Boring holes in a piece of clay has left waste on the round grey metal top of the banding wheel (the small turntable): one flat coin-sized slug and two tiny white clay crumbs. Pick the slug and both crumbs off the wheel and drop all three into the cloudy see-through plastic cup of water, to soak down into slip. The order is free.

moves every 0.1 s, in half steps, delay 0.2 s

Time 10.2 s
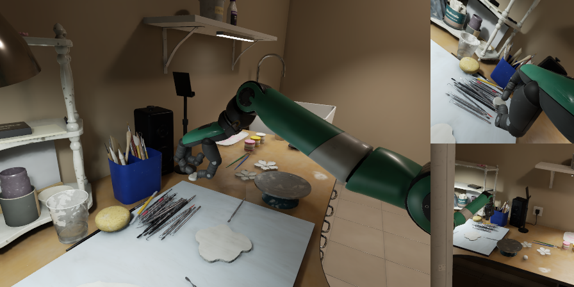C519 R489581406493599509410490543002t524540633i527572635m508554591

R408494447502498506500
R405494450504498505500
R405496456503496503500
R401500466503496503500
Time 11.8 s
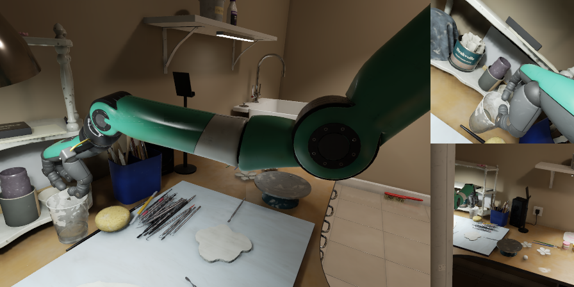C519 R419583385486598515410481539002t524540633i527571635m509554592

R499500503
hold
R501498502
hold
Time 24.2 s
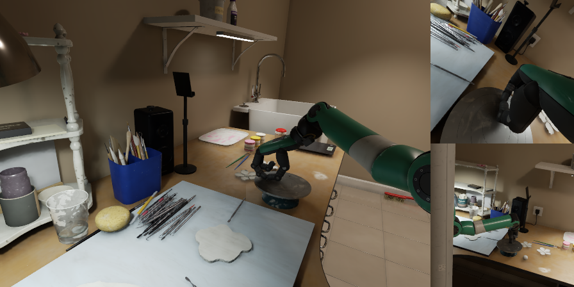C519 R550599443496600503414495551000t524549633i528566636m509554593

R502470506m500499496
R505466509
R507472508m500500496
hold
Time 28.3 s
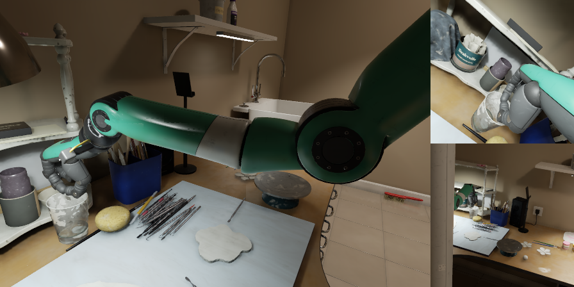C519 R419583383486598515410481539000t524549633i528566636m509554585

hold
Rt500499499i500501499m500500502
Rt500495500i499506500m500499504
Rt500492501i499509500m500498505
Rt500493500i499508500m500499504
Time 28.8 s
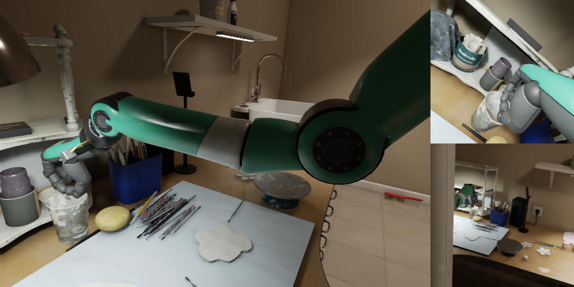C519 R419583383486598515410481539000t524548633i528567635m509554587

Rt500496500m500500503
Rm500502503
hold
R504498501
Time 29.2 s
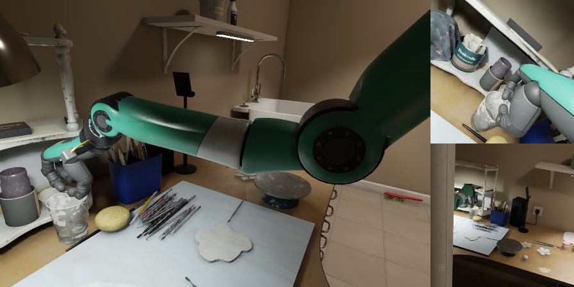C519 R419583383486598515410481539002t524541633i527575635m509553591

R521496502
R542494501
R570492503
R592490507t500502500i500498500
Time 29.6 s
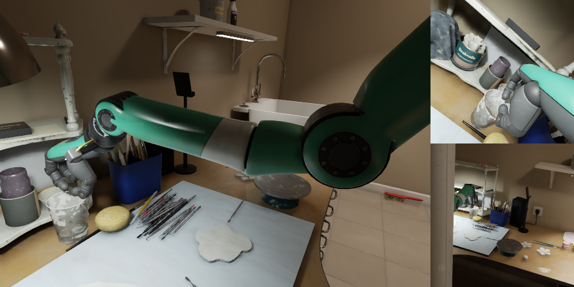C519 R424582383485598515410481539004t524541633i527575635m509554593

R604488510499496498500t501504499i501498499m500500499
R602490512497492497500t500502500i500498500m499500500
R601494521497492497500t500503499i500498499m500500499
R599496530497492497500t501506498i501495498m500500496
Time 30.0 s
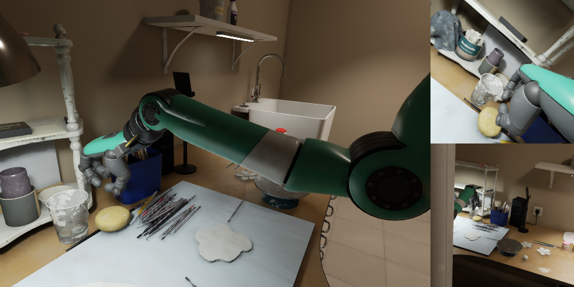C519 R446580385485598514409481536000t524544633i527574635m509554593

R598500539497492497500t501500500i500499500m500501500
R595504548498492494500t500498501i500501501m500500501
R591506551498492494500
R590506554497492497500
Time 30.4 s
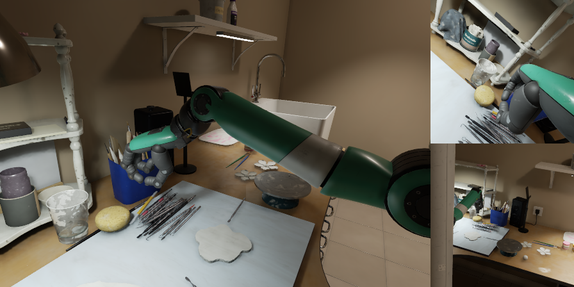C519 R468580393486598512406483531000t525545632i527572634m509555592

R592506553497492497500m500500501
R592506553499490496500
R590506554498490494500
R591506555496492495500
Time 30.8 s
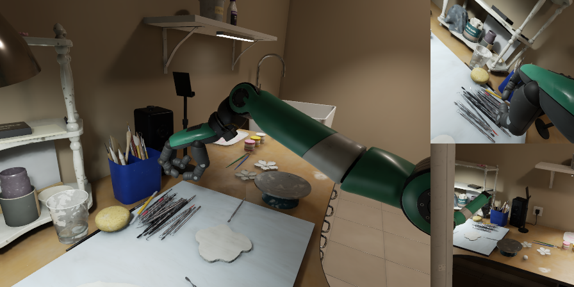C519 R488581405487599509404485524000t524543633i527573635m509554593

R593506555497492497500
R592506553499492496500
R590506554498492494500
R590506554498492494500
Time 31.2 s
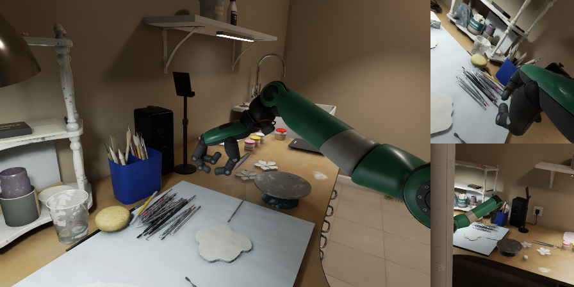C519 R508582416488599507403487518000t524543633i527573635m509554593

R590506554496492495500
R591506555496492495500
R593506555499492496500
R592506553499492496500
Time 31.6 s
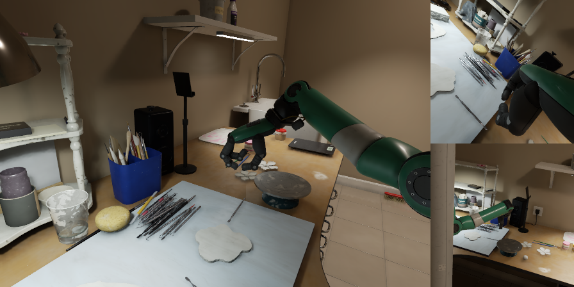C519 R528583428490599504401490512000t524543633i527573635m509554593

R590508554496492495500
R591510555496492495500
R589514552499492496500
R587520550499492496500
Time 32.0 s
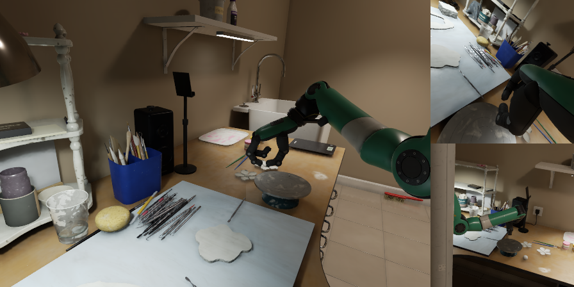C519 R549585440492600502401492506000t524543633i527573635m509554593

R579526546498492494500
R567526540498494494500
R549522529499496496500
R535516518
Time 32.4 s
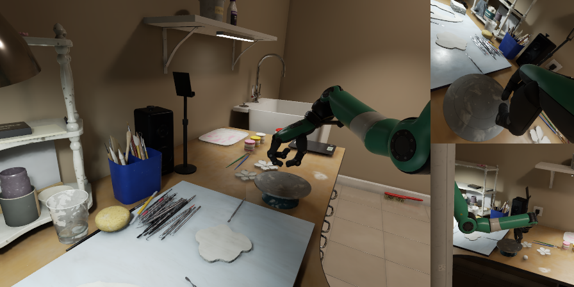C519 R566591450494600500400494500000t524543633i527573635m509554593

R518508509501498497500
hold
hold
hold
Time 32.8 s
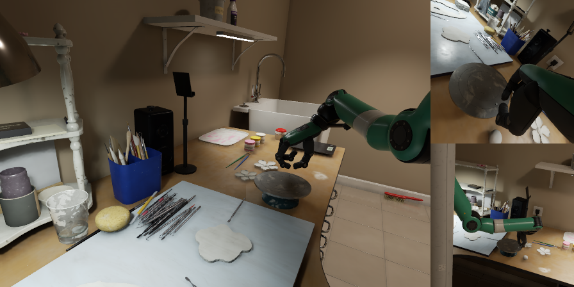C519 R571593452495600500400495498000t524543633i527573635m509554593

R493512492500486500500
R489526485500476500500
R492526488500480500500
R496522493500490500500
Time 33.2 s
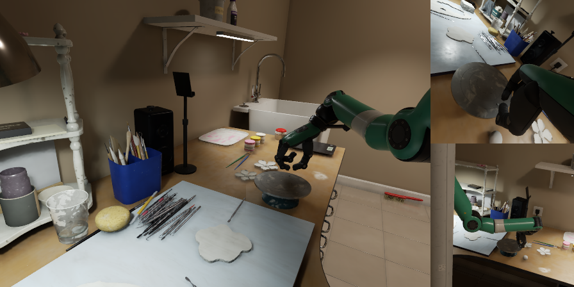C519 R570595451495600500401495491000t524543633i527573635m509554593

R497516499
R498510501
hold
hold
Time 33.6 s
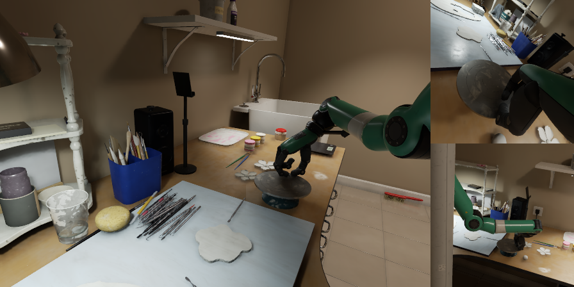C519 R569600450495600499401495484000t524544633i527573635m509554593

Rt500502501i500498501
Rt500504501i500496501
Ri500496500
Rt500504500i500495500
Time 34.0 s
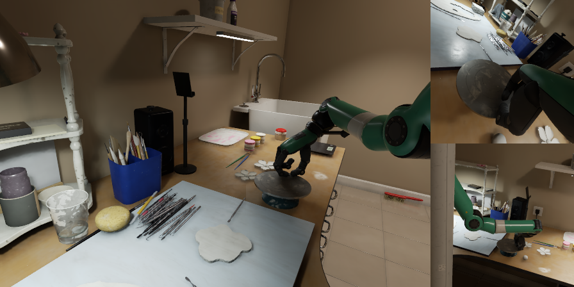C519 R569599450495600500401495484000t524545633i527571635m509554593

Rt500504500i501495500
Rt500504500
Rt500500499i500500499m500500499
Rt500501498i500499498m500500497
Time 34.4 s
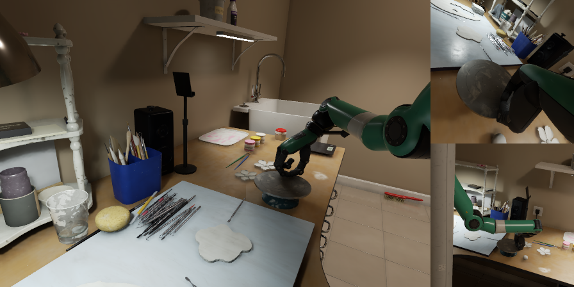C519 R569599450495600499401495484000t524548634i528567636m509554593

Rm500499496
R502494499i500498500m500500496
R500484500t500502500m500500496
R499478503
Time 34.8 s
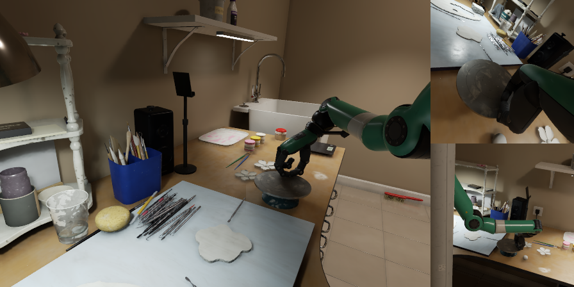C519 R569600450495600499401495484000t524548633i528567634m509554590

R499474504
R499468509
R499468511
R499480509
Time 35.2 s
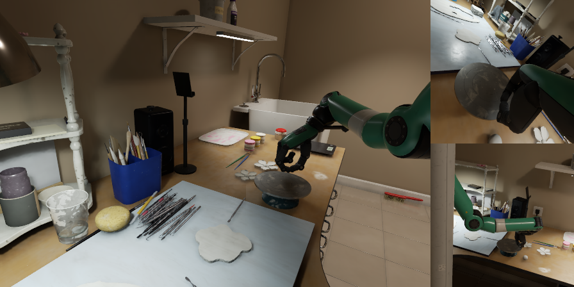C519 R569594451495600500401495485000t524548633i528567635m509554587

hold
R499500498
hold
R497498497
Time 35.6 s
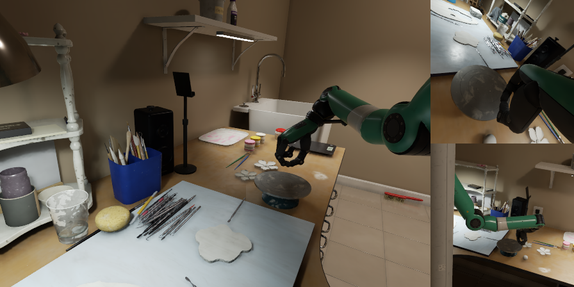C519 R569591452495600500401495485000t524548633i528567635m509554587

R479488488500502500500
R457476476501506502500
R436472463501508502500
R421474454501510504500
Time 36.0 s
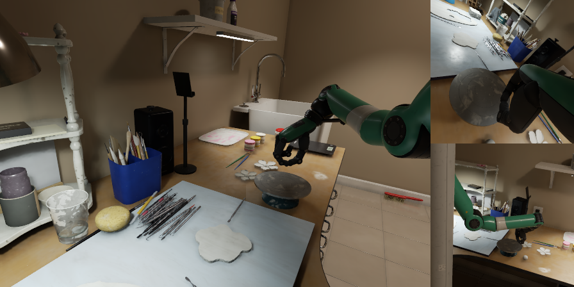C519 R566589450495600500401495486000t524548633i528567635m509554587

R413482450501512504500
R413488450501512504500
R413492450501510504500
R412494448501510504500
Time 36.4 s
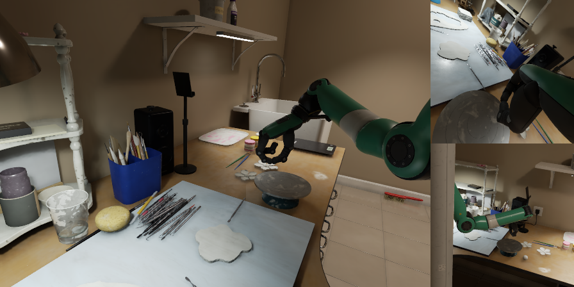C519 R548584440493600501400493494000t524548633i528567635m509554587

R411496448503512503500
R411496450504512505500
R413496450502510506500
R412496448502510506500
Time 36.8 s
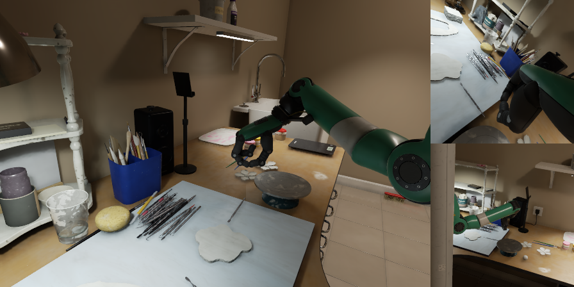C519 R526583427492600504400491504000t524548633i528567635m509554587

R411496448501512504500
R411496450501512504500
R411494450504510505500
R412494448504510505500
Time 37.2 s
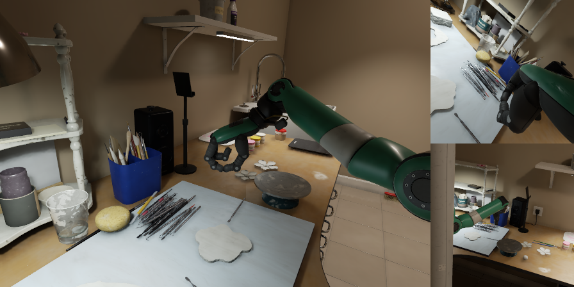C519 R508582417490599506401490511000t524548633i528567635m509554587

R412496448501510504500
R411496450501510504500
R411494450504512505500
R411494450504512505500
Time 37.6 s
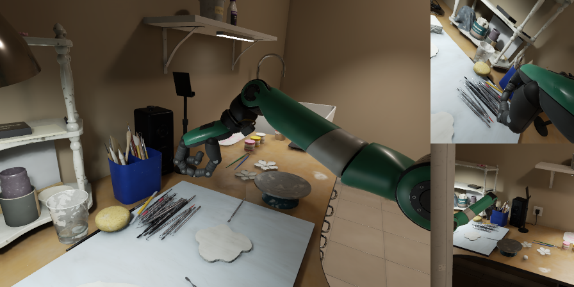C519 R489581405489599508403488519000t524548633i528567635m509554587

R411494450501510504500
R409496451501510504500
R408498455503512503500
R407500458503512503500
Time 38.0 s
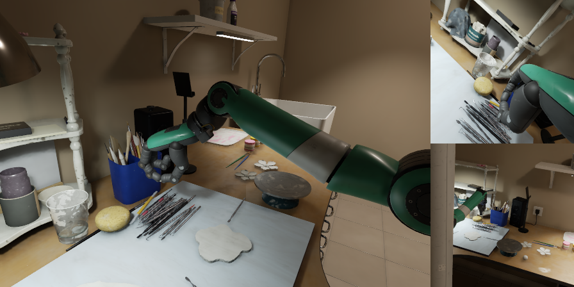C519 R469579394488599510405485527000t524548633i528567635m509554587

R404502467502510506500
R400506477501510504500
R399508485503510503500
R401510491503506503500
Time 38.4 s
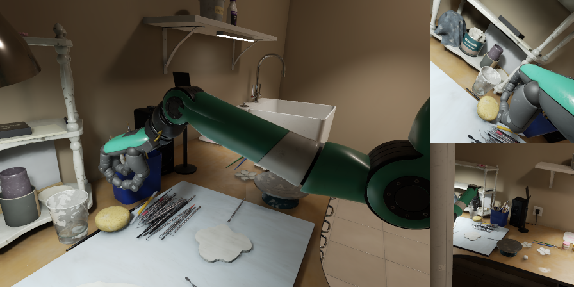C519 R448580386486598513408482535000t524548633i528567635m509554587

R411510496
R422510499501502502500
R441508500
R461504502
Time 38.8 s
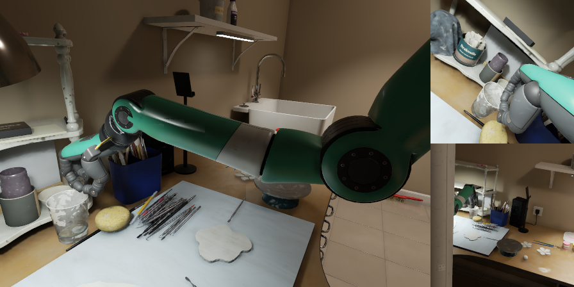C519 R425582383486598515410481539000t524548633i528567635m509554587

R480502502t501502499m500500499
hold
hold
hold
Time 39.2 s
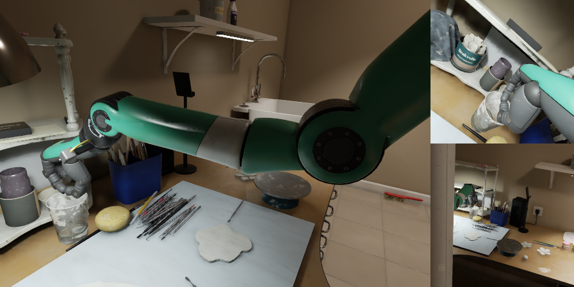C519 R419583383486598515410481539000t524548633i528567635m509554586

R501500502
hold
R501500502
R501500502
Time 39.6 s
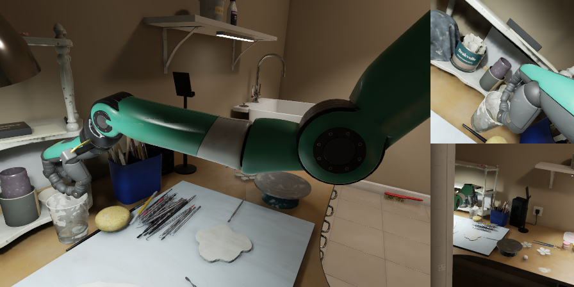C519 R419583383485598515410481539000t524548634i528567635m509554586

hold
hold
hold
Rt500501500i500499500
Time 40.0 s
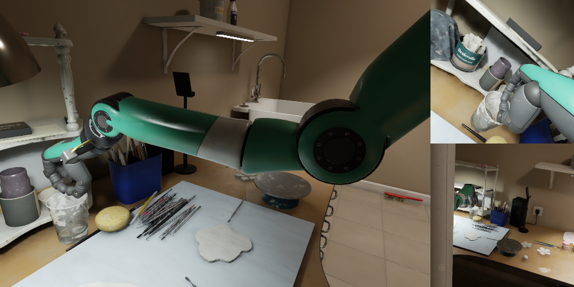C519 R419583383485598515410481539000t524548634i528567635m509554586

Rt500499500i500501500
Rt500498500i500502500
Rt500497500i500503500
Rt500493500i499508500m500500503
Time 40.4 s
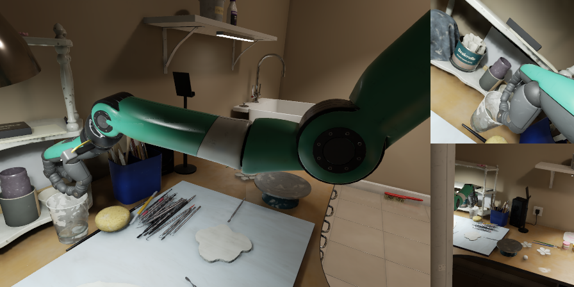C519 R419583383485598515410481539000t524548634i528568635m509554586

Rm500500505
Rm500500506
hold
hold
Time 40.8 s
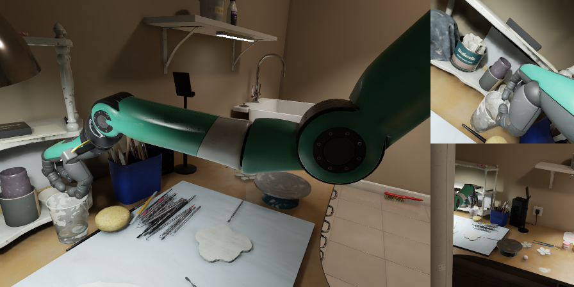C519 R419583383485598515410481539003t524541634i527575635m509554590

R504498501t500499500i500501500m500500501
R520492502t500493501i499507500
R540486502t500488500i498512500
R568478504t500484502i498516501
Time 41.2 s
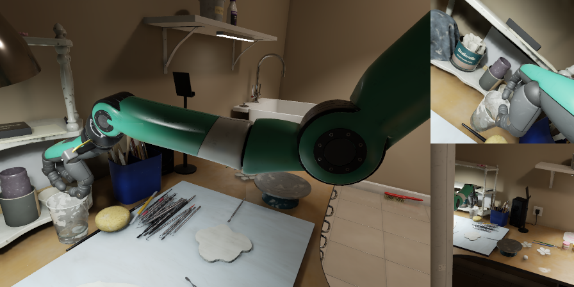C519 R421582384485598515410481539006t524539634i526577636m509554592

R592474505t500488502
R602470504t500493501
R597470503
R581474504
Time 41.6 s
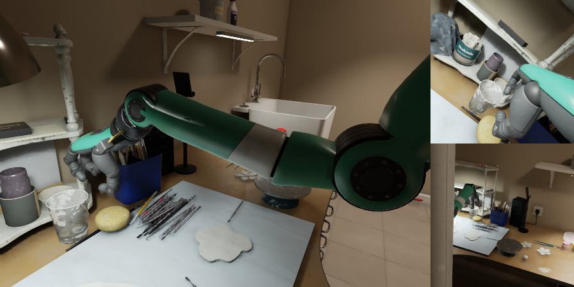C519 R440577384485598515410480539029t524524636i524593636m509554593

R560482504
R532492501
R508498500
hold
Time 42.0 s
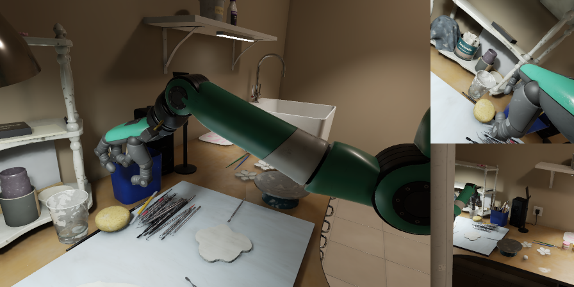C519 R453572385485598515410480539030t524523635i524593636m509554593

hold
hold
hold
hold
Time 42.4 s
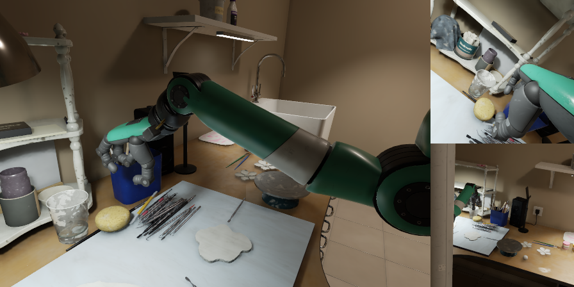C519 R453572385485598515410480539030t524523635i524593636m509554593

hold
hold
hold
hold
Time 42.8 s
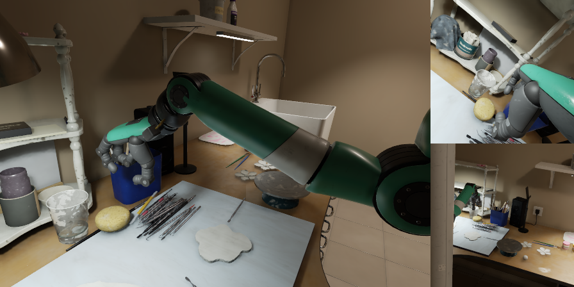C519 R453572385485598515410481539030t524523635i524593636m509554593

hold
hold
hold
hold
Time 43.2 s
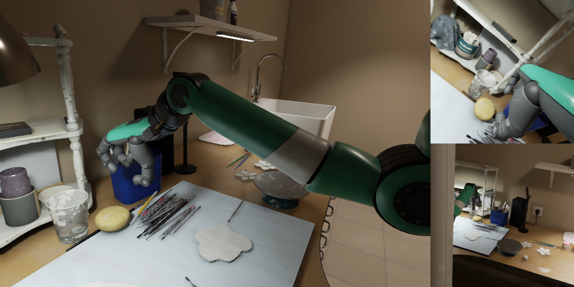C519 R453572385485598515410481539030t524523635i524593636m509554593

hold
hold
hold
hold
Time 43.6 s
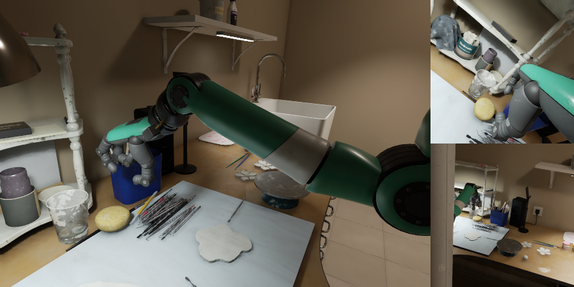C519 R453572385485598515410481539030t524523635i524593636m509554593

hold
hold
hold
hold
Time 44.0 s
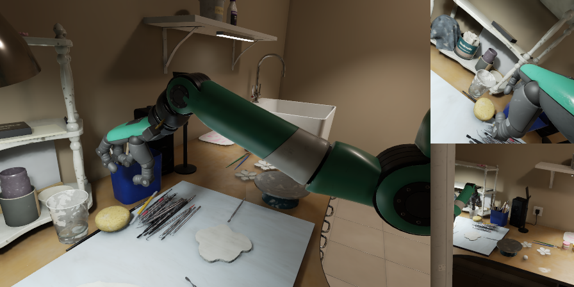C519 R453572385485598515410481539030t524523635i524593636m509554593

done
